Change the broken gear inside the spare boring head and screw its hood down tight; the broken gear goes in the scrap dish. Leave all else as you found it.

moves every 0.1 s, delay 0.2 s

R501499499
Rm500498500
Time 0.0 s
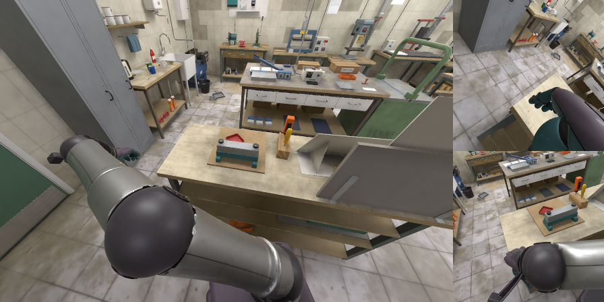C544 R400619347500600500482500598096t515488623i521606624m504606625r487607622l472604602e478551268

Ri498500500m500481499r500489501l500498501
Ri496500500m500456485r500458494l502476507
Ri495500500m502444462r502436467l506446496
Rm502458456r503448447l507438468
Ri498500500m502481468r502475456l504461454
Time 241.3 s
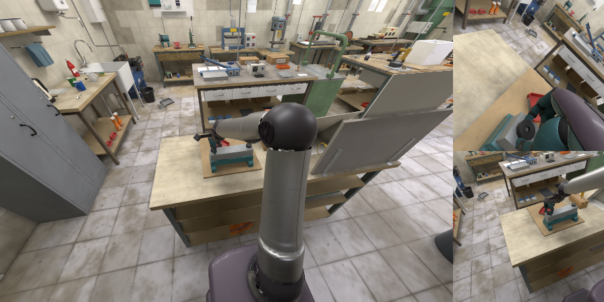C544 R483641399500600499471501596015t515525624i515566625m507545563r490543556l478542551e529543307

R501499499501560498500
R502499499501566498500
R502499499501571498500
R501499498500574498500t500512497i502485496
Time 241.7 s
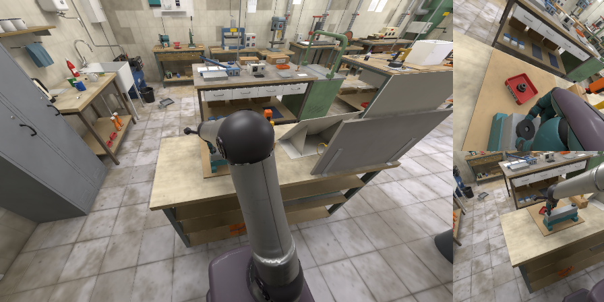C544 R483641399499600499530501595015t516525624i515566625m507545563r489543556l478542551e509543301

R501499498500575499500
R500499497500575499500
R500499497499571499500e476554546
R499499496499560499500
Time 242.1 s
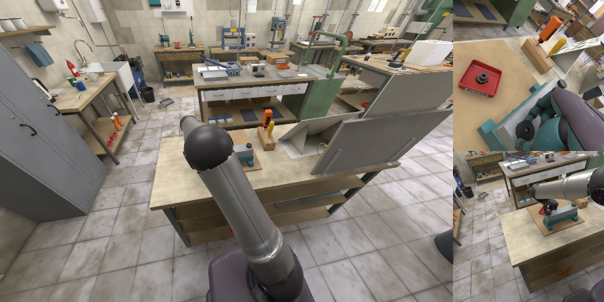C544 R484641400499600501590501543016t515524624i515565625m507545563r489543556l478542551e492554306

R499499497499546499500
R499499497499531499500
R499499497499518500500
R500499497499509500500
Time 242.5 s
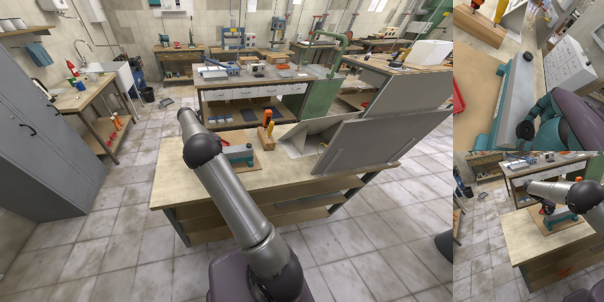C544 R484641399500600501598500480016t514524624i515565625m507545563r489543556l478542551e485569319

hold
R500499498
hold
hold
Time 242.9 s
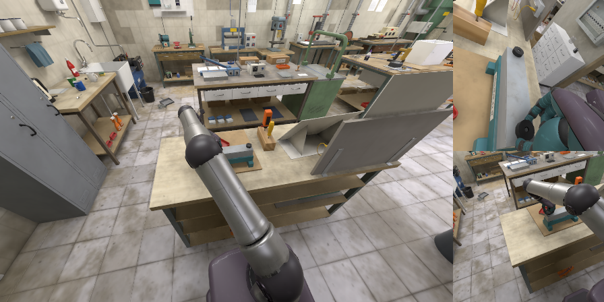C544 R484641399500600501595500468016t515524624i515565625m507545563r489543556l478542551e485573322

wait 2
R500499498500497501500t501511498i502489497
R500499498500493501500t500504499i500496499
R500497498500483500500t500499500i500501500
R500496499500473500500t500497500i500503500
R500494499500456500500t499495500i500504500
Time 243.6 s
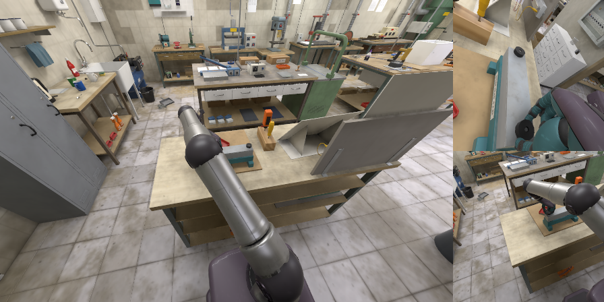C544 R484641399500600500596500472016t516524624i515566625m507545563r489543556l478542551e486572322

R501493500500441500500i500507500m500499505r500498503l500499501
R501493500500430500500m500499506r500498506l501498505
R501494499500425499500m500500507r501498506l500499504
R500495498501424499500i500501500m500500506r500500503l501499503
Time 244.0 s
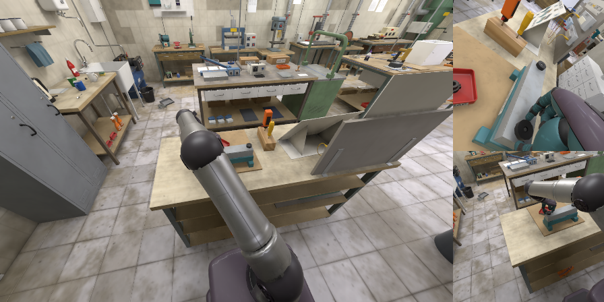C544 R484640399499600500598501520024t515520624i515572625m507544565r490541557l478541552e487563313

R499496498501424500500m500500505r500500502l501498503
R499497498501429500500r500500502
R500497498501434500500
R500498498502440500500m499500501r500500502l500500501
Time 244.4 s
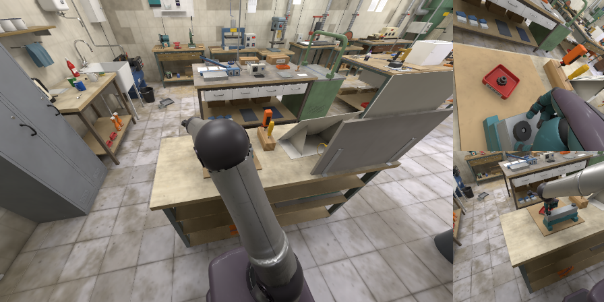C544 R483639399500600499550501586025t515519624i515575625m507544573r490540563l479539557e498547302

R501498499502446501500r500500502l500501501
R501498500502450501500r500500502
R502498500501452501500l500501501e572508527
R501498500501451501500
